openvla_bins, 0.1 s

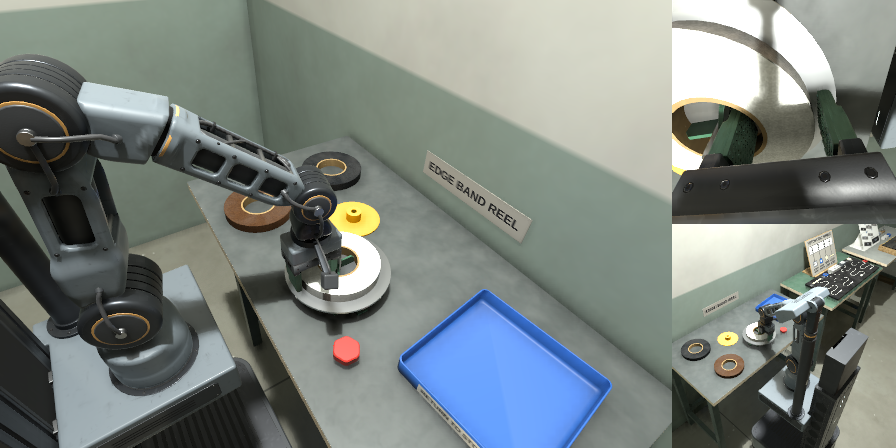R -45 94 710, -3 75 67, -86 32 -39, 59. Base. Camera 1421, 2 -74 -67

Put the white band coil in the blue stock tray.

128 128 128 128 128 128 57 128 128 128
